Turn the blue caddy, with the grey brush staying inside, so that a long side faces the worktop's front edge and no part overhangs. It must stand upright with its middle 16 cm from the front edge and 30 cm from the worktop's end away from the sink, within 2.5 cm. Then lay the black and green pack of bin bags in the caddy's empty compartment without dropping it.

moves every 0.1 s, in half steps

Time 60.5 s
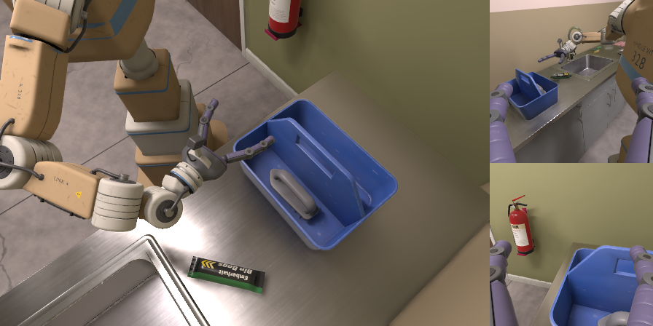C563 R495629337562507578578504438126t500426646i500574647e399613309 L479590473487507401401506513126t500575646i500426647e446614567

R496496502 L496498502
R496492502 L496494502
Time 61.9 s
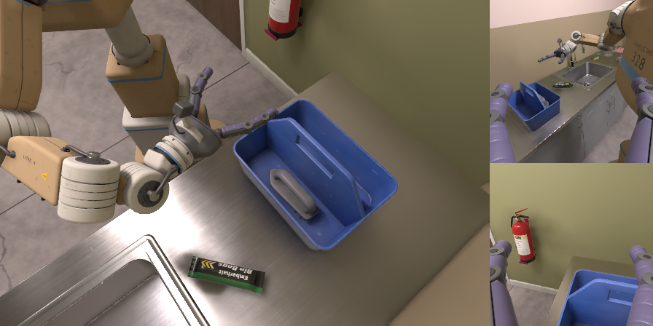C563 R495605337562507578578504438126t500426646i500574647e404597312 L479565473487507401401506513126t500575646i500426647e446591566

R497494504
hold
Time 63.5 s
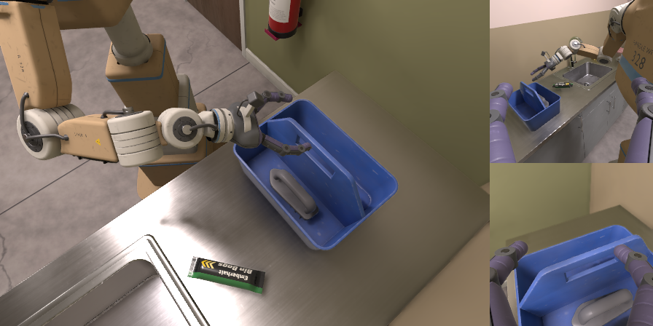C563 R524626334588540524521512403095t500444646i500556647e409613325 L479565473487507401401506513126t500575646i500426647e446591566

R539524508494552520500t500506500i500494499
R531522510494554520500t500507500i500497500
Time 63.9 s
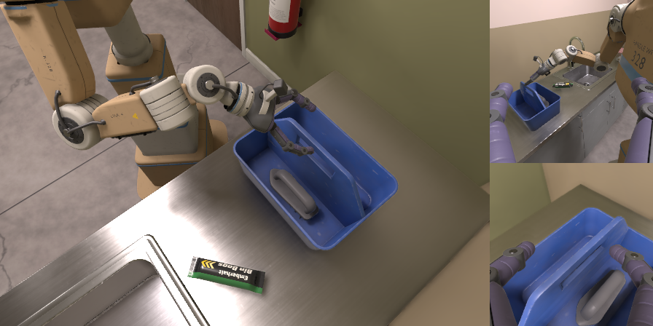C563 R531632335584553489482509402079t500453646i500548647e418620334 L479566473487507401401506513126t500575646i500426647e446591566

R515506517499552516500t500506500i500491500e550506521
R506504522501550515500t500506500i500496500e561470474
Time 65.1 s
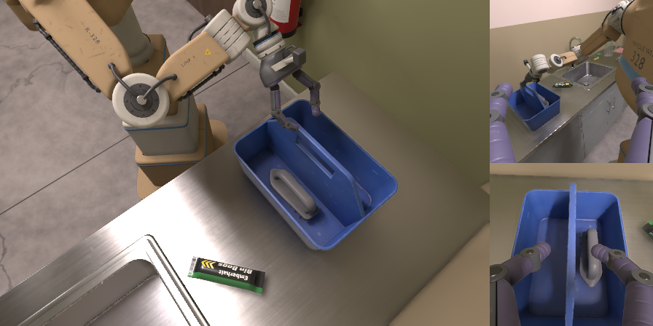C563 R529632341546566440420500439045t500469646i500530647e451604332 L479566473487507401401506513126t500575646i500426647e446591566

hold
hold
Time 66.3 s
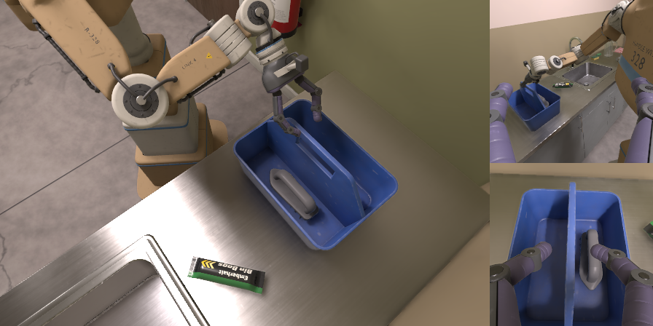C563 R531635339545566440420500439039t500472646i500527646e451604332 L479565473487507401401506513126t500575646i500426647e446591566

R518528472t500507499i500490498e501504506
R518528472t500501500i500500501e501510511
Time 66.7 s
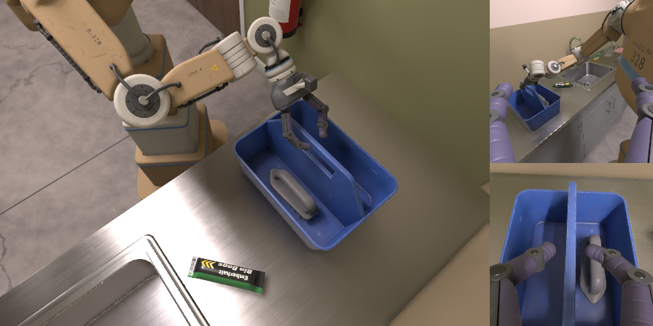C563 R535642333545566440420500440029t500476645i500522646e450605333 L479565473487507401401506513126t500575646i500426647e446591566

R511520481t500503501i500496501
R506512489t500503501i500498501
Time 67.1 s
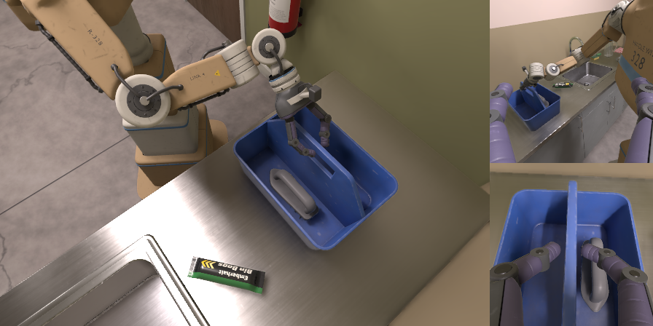C563 R537644330546566440420500439019t500481646i500516646e450607335 L479565473487507401401506513126t500575646i500426647e446591566

Rt500501500i500501500
Ri500506502
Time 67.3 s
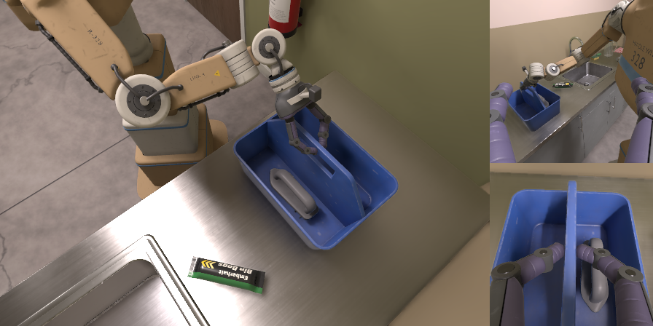C563 R537644330546566440421500439013t500484645i500514645e450607335 L479565473487507401401506513126t500575646i500426647e446591566

Rt500495502i500509503
Ri500504501
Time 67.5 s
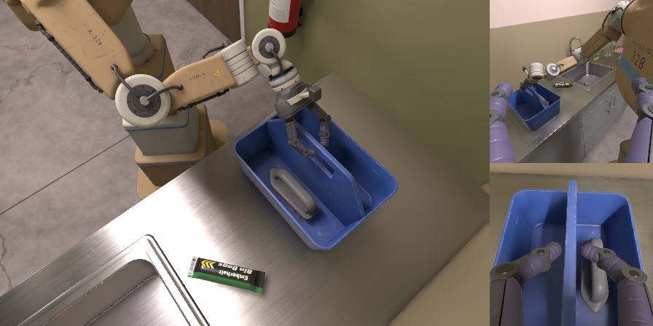C563 R537644331546566440421500439022t500481646i500519647e450607335 L479566473487507401401506513126t500575646i500426647e446591566

Ri500501500
R497494499
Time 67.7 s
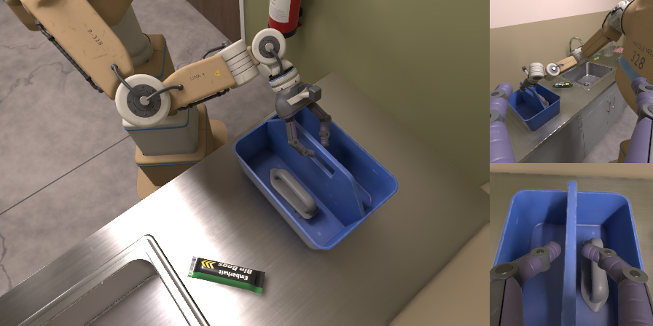C563 R537644331546566440421500439022t500480646i500519647e450607335 L479565473487507401401506513126t500575646i500426647e446591566

hold
hold
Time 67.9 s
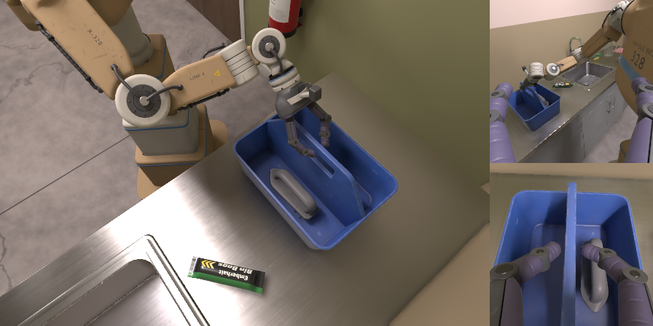C563 R537644330546566440420500439022t500480646i500519647e450607335 L479565473487507401401506513126t500575646i500426647e446591566

R496498502
hold
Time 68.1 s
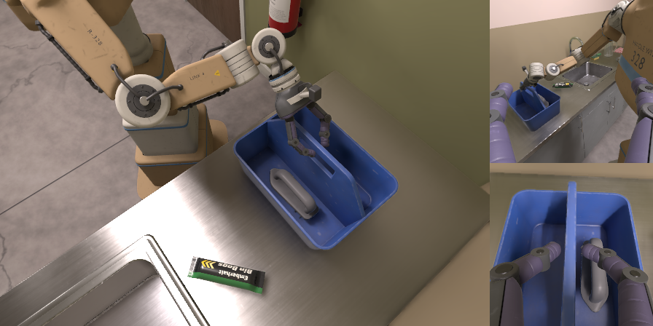C563 R537644331546566440420500439022t500480646i500519647e450607335 L479565473487507401401506513126t500575646i500426647e446591566

Rt500505500i500495500
hold
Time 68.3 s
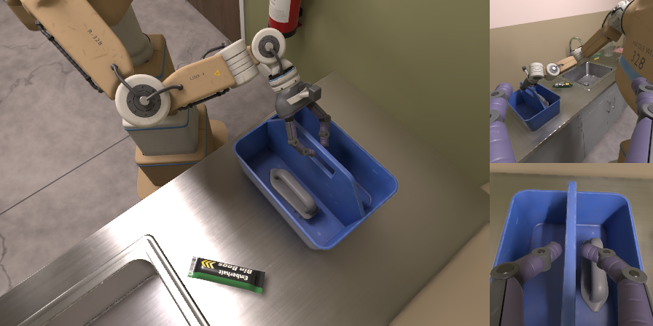C563 R537644331546566440420500439018t500483646i500517647e450607335 L479565473487507401401506513126t500575646i500426647e446591566

Rt500506500i500495500
Rt500505500i500495500
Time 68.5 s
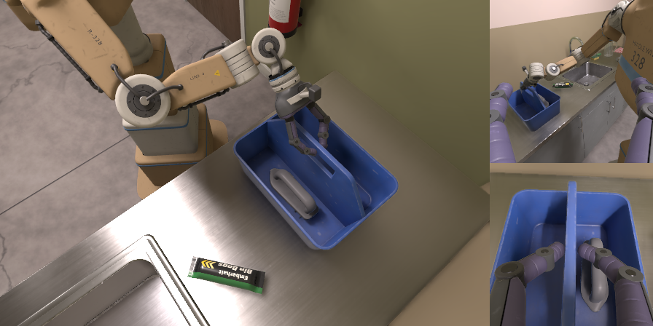C563 R537644331546566440421500439012t500485646i500514647e450607335 L479565473487507401401506513126t500575646i500426647e446591566

Rt500501500i500495500
Ri500495500
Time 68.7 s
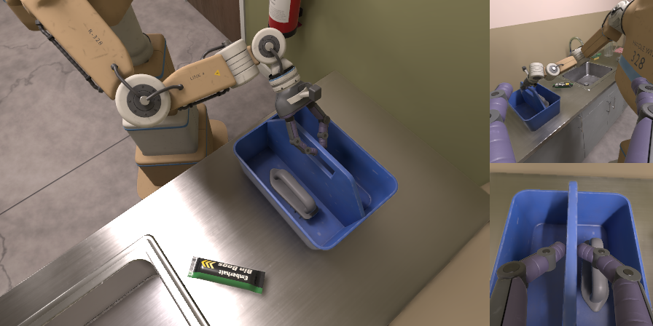C563 R537644331546566440420500439010t500486647i500513647e450607335 L479565473487507401401506513126t500575646i500426647e446591566

Rt500507497i500492497
Rt500518492i500479489
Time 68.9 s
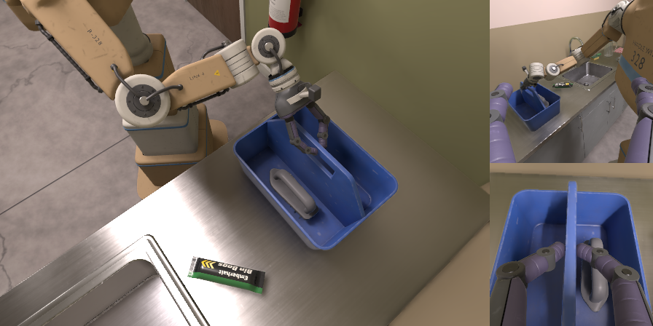C563 R536644331546566440420500439008t500487646i500511647e450607335 L479565473487507401401506513126t500575646i500426647e446591566

Rt500527486i500467479
Rt500528484i500464476
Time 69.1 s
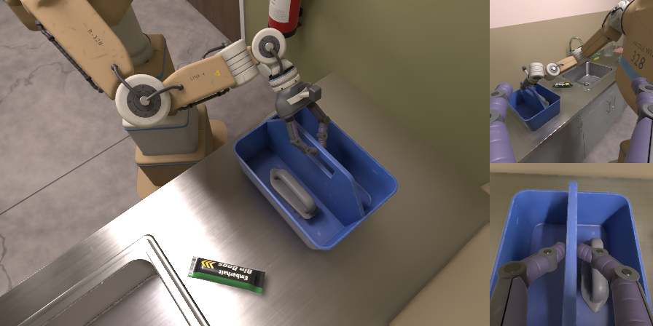C563 R537644331546566440421500439006t500488646i500511646e450607335 L479566473487507401401506513126t500575646i500426647e446591566

Ri500464476
hold
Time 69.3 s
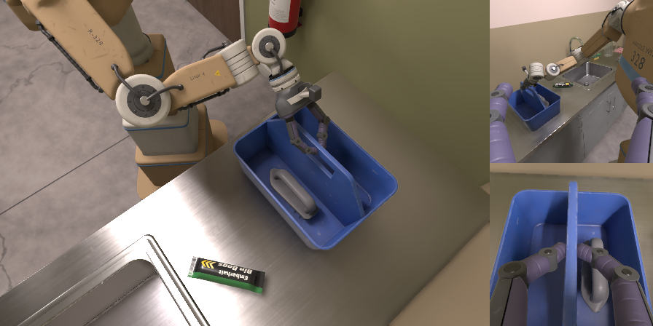C563 R537644331546566440420500439005t500489646i500511646e450607335 L479565473487507401401506513126t500575646i500426647e446591566

hold
hold
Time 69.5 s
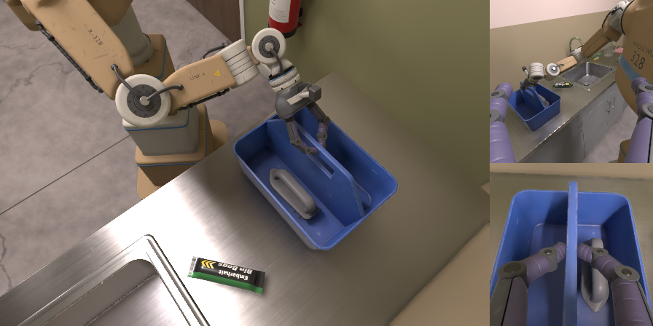C563 R537644331546566440420500439005t500489646i500511646e450607335 L479565473487507401401506513126t500575646i500426647e446591566

R497490499
R497482499
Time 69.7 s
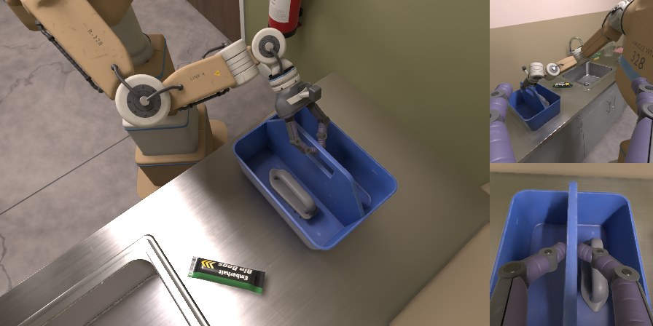C563 R536644330545566440420500439005t500489646i500511646e450607335 L479566473487507401401506513126t500575646i500426647e446591566

R498470501
R497464504
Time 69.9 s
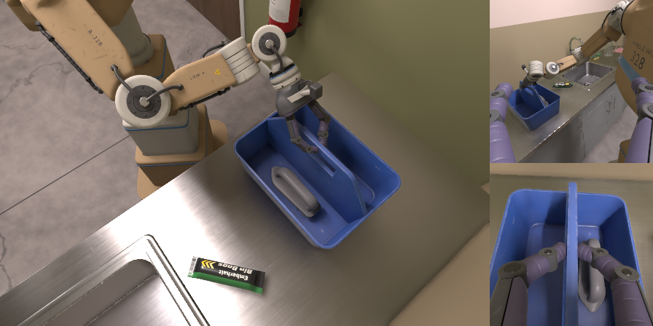C563 R537641330546566441421500439005t500489645i500511646e450606334 L479565473487507401401506513126t500575646i500426647e446591566

R495464504
R497472504
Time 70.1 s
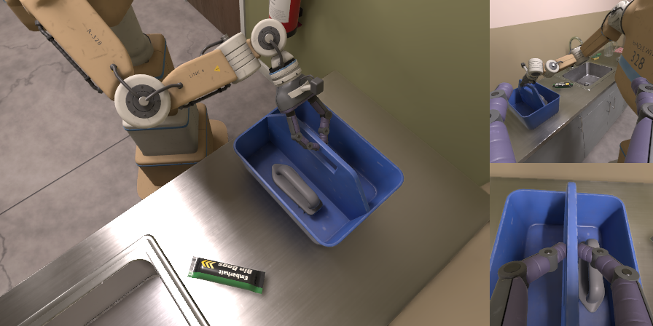C563 R537638331546566441421500439005t500489645i500511646e451605333 L479565473487507401401506513126t500575646i500426647e446591566

R496482502
hold
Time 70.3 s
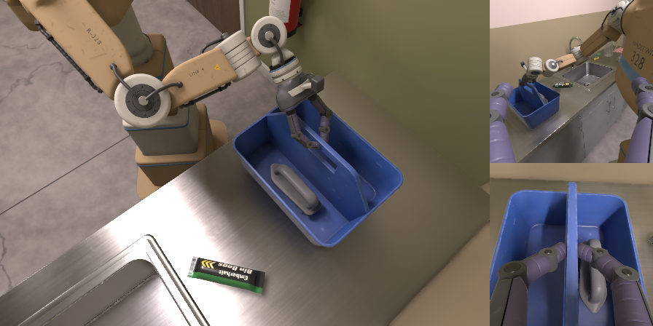C563 R537638330546566440420500439005t500489645i500511646e451605333 L479565473487507401401506513126t500575646i500426647e446591566

hold
hold
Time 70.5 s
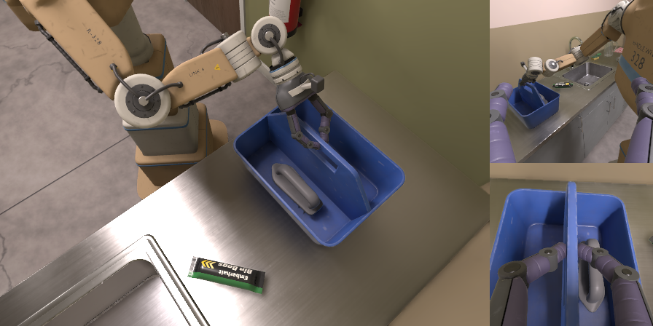C563 R537638330546566440420500439005t500489645i500511646e451605333 L479566473487507401401506513126t500575646i500426647e446591566

R500492504500496500500
R504490505500492500500
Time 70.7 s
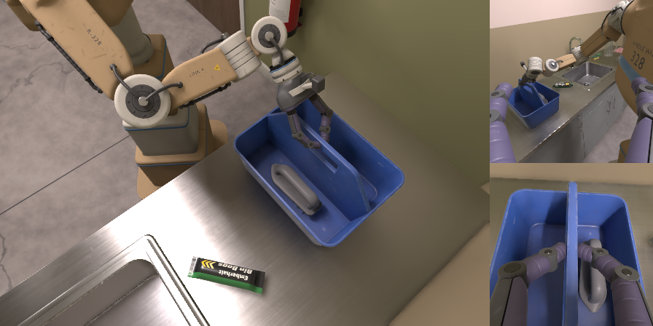C563 R537638331547566441422500438005t500489645i500511646e451605333 L479565473487507401401506513126t500575646i500426647e446591566

R512490507500484500500
R520490510500478500500t500526485i500463475
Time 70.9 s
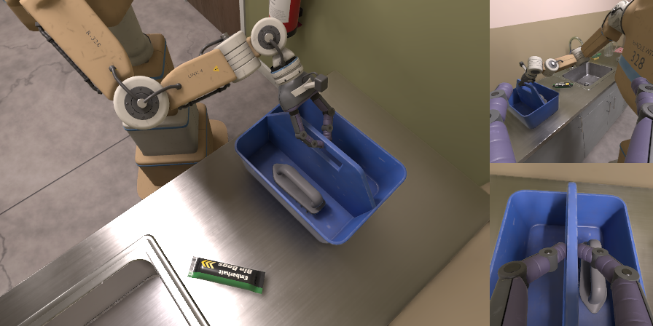C563 R539637331550567445426500433005t500489645i500511646e450606334 L479565473487507401401506513126t500575646i500426647e446591566

R525490515498470501500
R527490516497464499500
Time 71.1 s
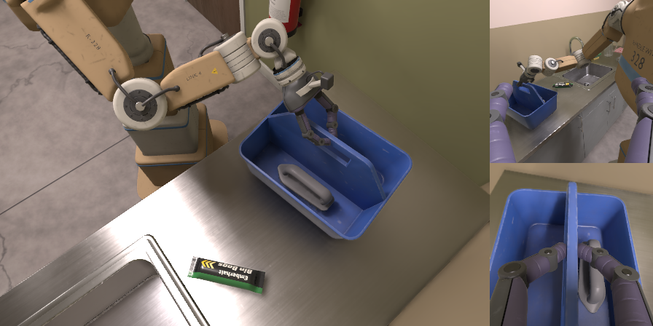C563 R543637333556567450434499425005t500489645i500511646e449609336 L479566473487507401401506513126t500575646i500426647e446591566

R526488517499462498500
R524488518500462500500
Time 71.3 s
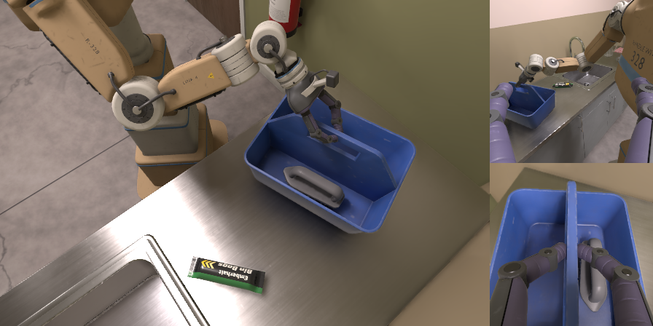C563 R546636335562567459445500416005t500489645i500511646e446613340 L479565473487507401401506513126t500575646i500426647e446591566

R519490517500462500500
R515490517499460498500
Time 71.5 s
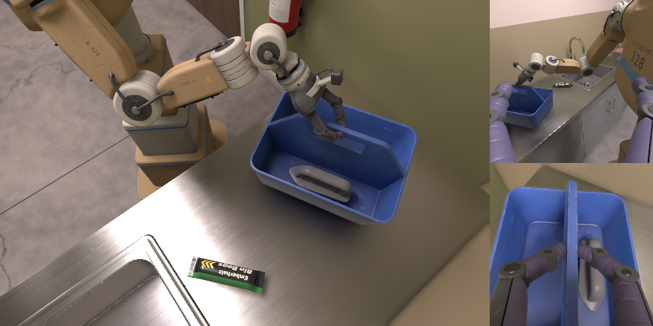C563 R549636337567567468458500409005t500489645i500511646e445617346 L479565473487507401401506513126t500575646i500426647e446591566

R510490517499460498500e498524552
R506490517499462498500
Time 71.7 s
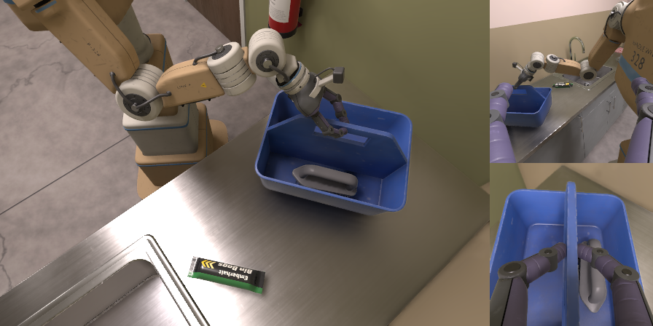C563 R550636339572566478472499404005t500489645i500511646e444620352 L479566473487507401401506513126t500575646i500426647e446591566

R503492516500462500500
R500494518500464500500
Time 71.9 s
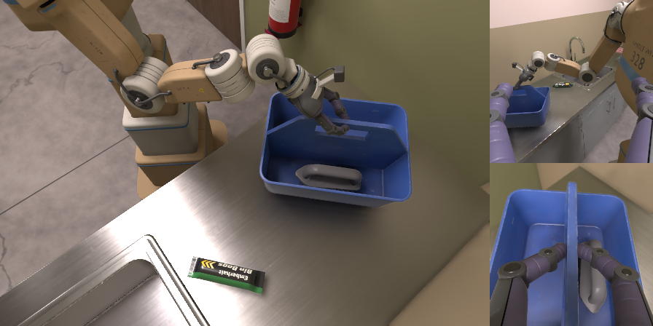C563 R551636341574567489485500401005t500489645i500511646e445621358 L479565473487507401401506513126t500575646i500426647e446591566

R494494520500462500500
R490494520500462500500e536482525
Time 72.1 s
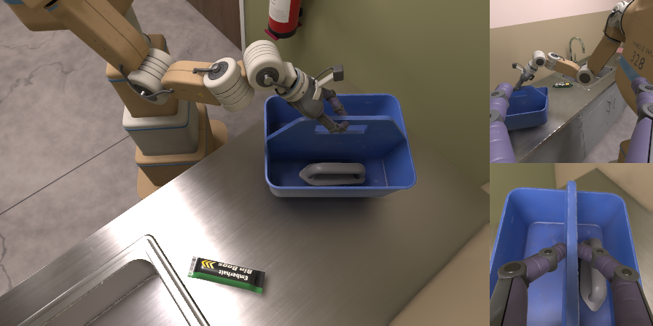C563 R550636344575566499499500400005t500489645i500511646e448621363 L479565473487507401401506513126t500575646i500426647e446591566

R485494520500460500500
R481496520500460500500
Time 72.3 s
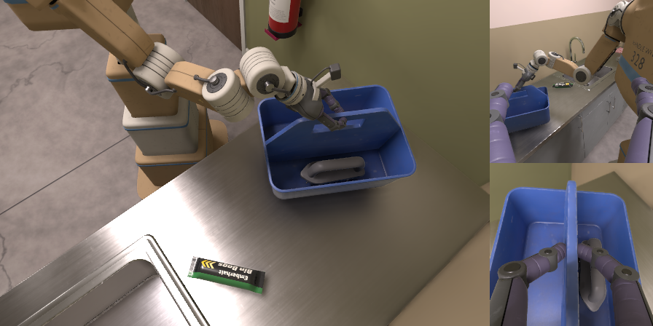C563 R549636346574566510513500401005t500489645i500511646e452619365 L479565473487507401401506513126t500575646i500426647e446591566

R475496523500460500500
R475492518500464500500e531470472
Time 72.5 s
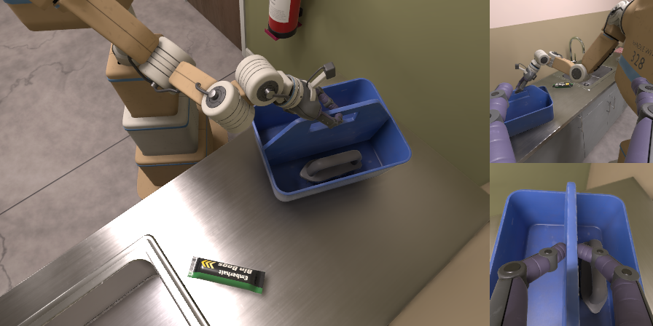C563 R547637349573566520527499404005t500489645i500511646e456616365 L479566473487507401401506513126t500575646i500426647e446591566

R482484508499472498500e491484409
R478494510500478500500e462492381
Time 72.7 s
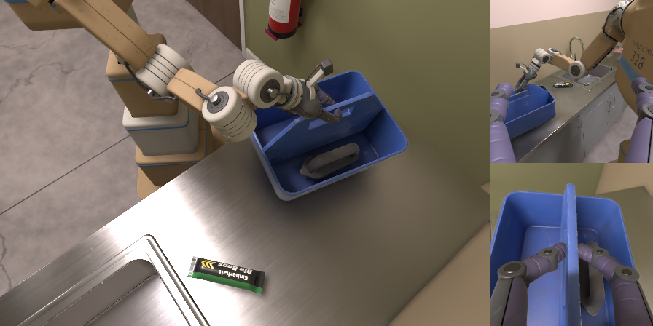C563 R546635350571565526536498407005t500489645i500511646e456614358 L479566473487507401401506513126t500575646i500426647e446591566

R469506514500478504500e460490401
R471504514502480504500e478484433
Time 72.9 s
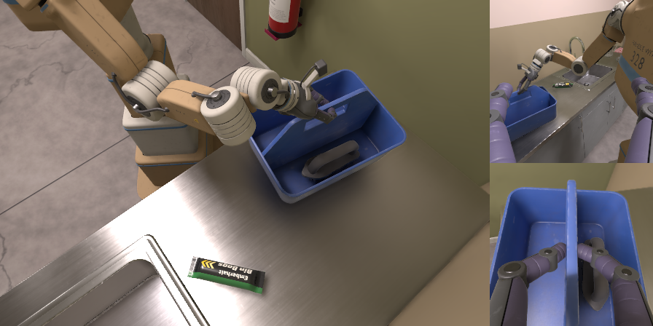C563 R543637352568566532543499410005t500489645i500511646e451614347 L479565472487507401401506513126t500575646i500426647e446591566

R472500515501478502500e482480442
R467504520500472500500e479478441
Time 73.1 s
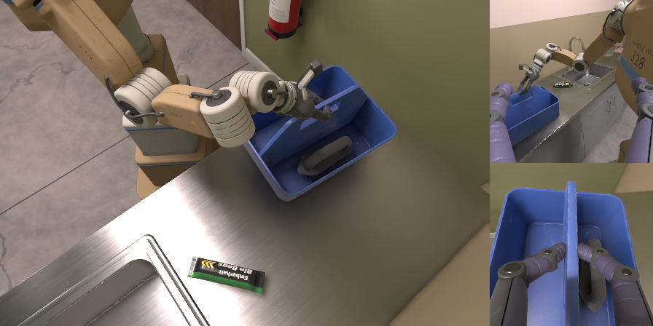C563 R540638354565566537551499414005t500489645i500511646e449612342 L479565473487507401401506513126t500575646i500426647e446591566

R466512516500474500500e480482452
R474524510500482500500e483490468
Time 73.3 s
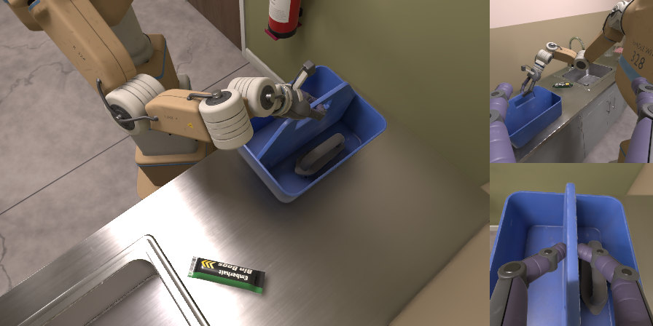C563 R537640356561566543558499419005t500489645i500511646e446611337 L479566473487507401401506513126t500575646i500426647e446591566

R485526505500490500500e489494481
R492518502500496500500t500525486i500462474e492496488
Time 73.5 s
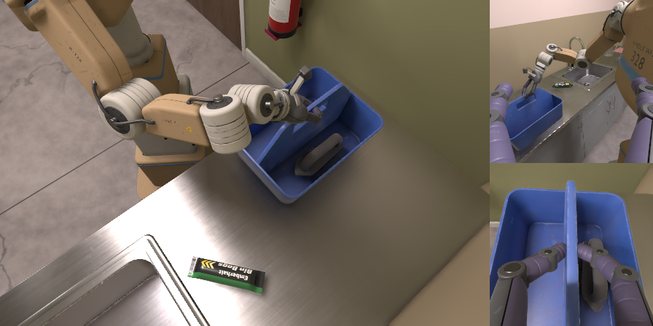C563 R536643356560566545560500420005t500489645i500511646e444611334 L479565473487507401401506513126t500575646i500426647e446591566

R496508502e497498495
R496500500
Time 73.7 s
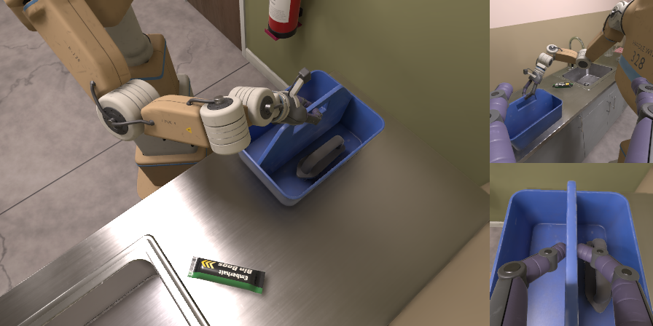C563 R536644356560566545560499420005t500489645i500511646e444610334 L479565473487507401401506513126t500575646i500426647e446591566

hold
hold
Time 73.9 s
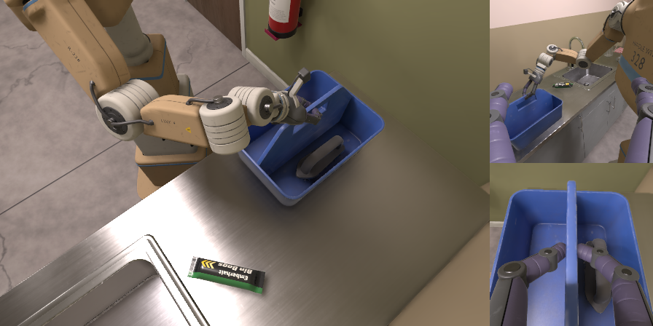C563 R536644356560566545560499420005t500489645i500511646e444611334 L479565473487507401401506513126t500575646i500426647e446591566

R498502501t500524488
Rt500514494i500473485
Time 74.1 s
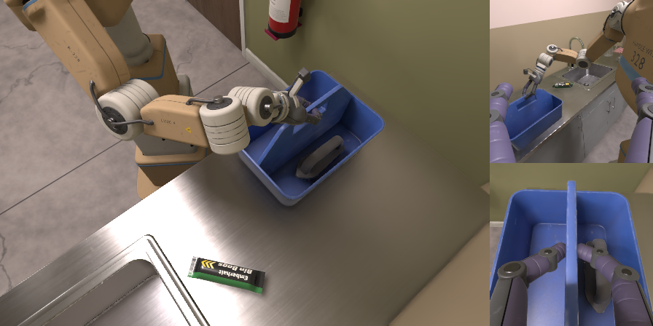C563 R536644356560566545560499420005t500489646i500511646e444610334 L479565473487507401401506513126t500575646i500426647e446591566

Rt500488504i500504502
Rt500444501i500548504
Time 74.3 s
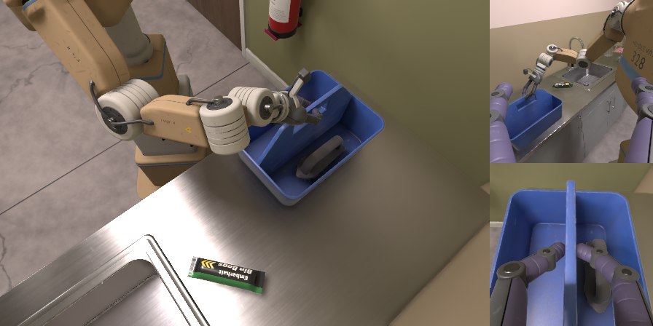C563 R536644356560566545560499420014t500482648i500512647e444610334 L479565473487507401401506513126t500575646i500426647e446591566

Rt500418485i500584488
Rt500429477
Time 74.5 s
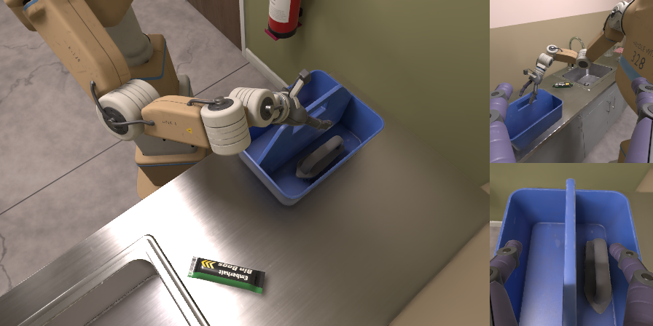C563 R536645356560566545560500420126t500422642i500568648e444611334 L479566473487507401401506513126t500575646i500426647e446591566

Rt500464480i500544482
Rt500486489i500523485
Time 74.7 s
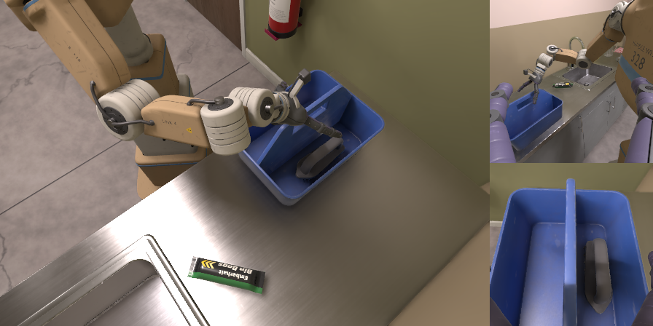C563 R536645356560566545560500420126t500407634i500593636e444611334 L479565473487507401401506513126t500575646i500426647e446591566

hold
hold
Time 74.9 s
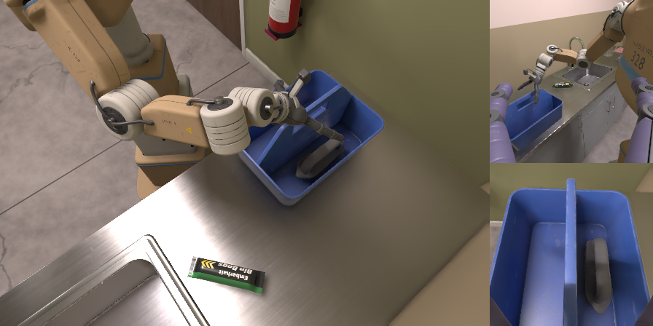C563 R536645356560566545560500420126t500399628i500601630e444611334 L479565473487507401401506513126t500575646i500426647e446591566

R498486501
R496472502498500501500e509482487
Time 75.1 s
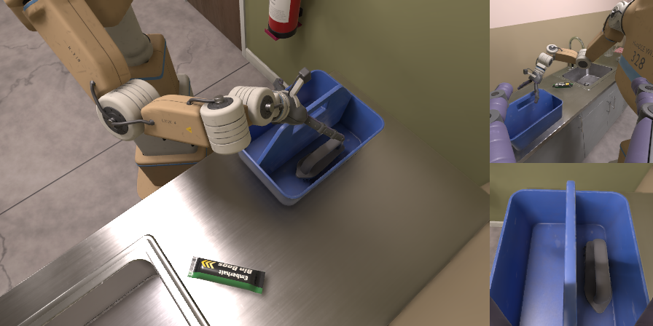C563 R536643356560567545560500420126t500399626i500602629e444610334 L479566473487507401401506513126t500575646i500426647e446591566

R495450498495498504500e514464469
R487436491493496508500e520446458
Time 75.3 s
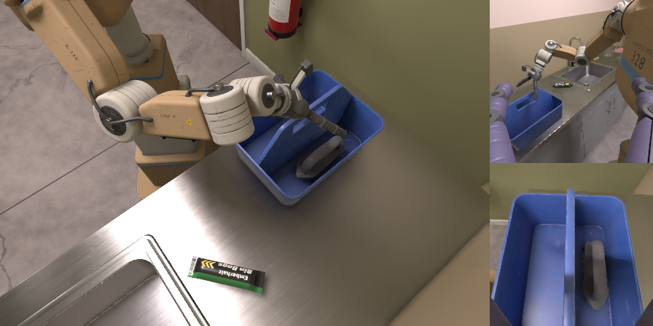C563 R535638356558569544561499421126t500399626i500602629e445607331 L479566473487507401401506513126t500575646i500426647e446591566

R469438471486492513500e514420436
R449450449479490521500t500501500i500499500e500394420
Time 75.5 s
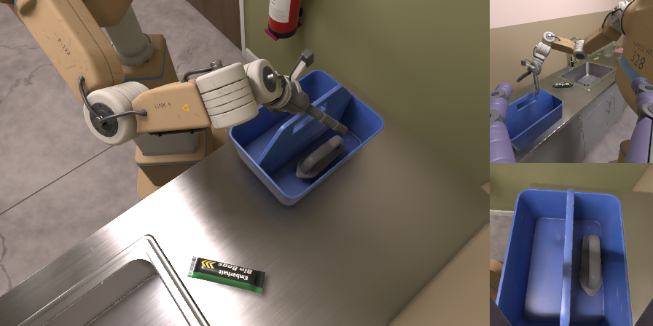C563 R532632352553574541563497423126t500399626i500602629e446599324 L479566473487507401401506513126t500575646i500426647e446591566

R434484429476490524500t500504503i500494505e488398428
R425512420476488524500t500500501i500500501e479418446
